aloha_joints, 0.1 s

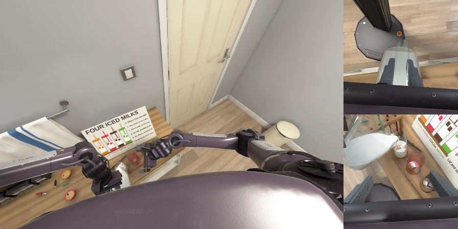R joints 35 26 -81 102 -38 -29 43, 314 126 215, 5 63 -78, 100 -8 0, 110. L joints 69 65 -117 120 -64 -7 -27, 185 252 205, -41 -9 -91, -21 98 0, 22. Torso joints 943. Base. Camera 126 -10 883, 57 -10 -82, -18 -98 0
[1.213, 1.136, -2.048, 2.089, -1.122, -0.124, -0.476, 0.20, 0.610, 0.452, -1.407, 1.781, -0.655, -0.501, 0.755, 1.00, 0.943, 0.000, 0.000, 0.000]

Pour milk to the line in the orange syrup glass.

[1.201, 1.156, -2.055, 2.115, -1.092, -0.175, -0.482, 0.00, 0.609, 0.453, -1.407, 1.781, -0.654, -0.501, 0.754, 1.00, 0.943, 0.000, 0.000, 0.000]
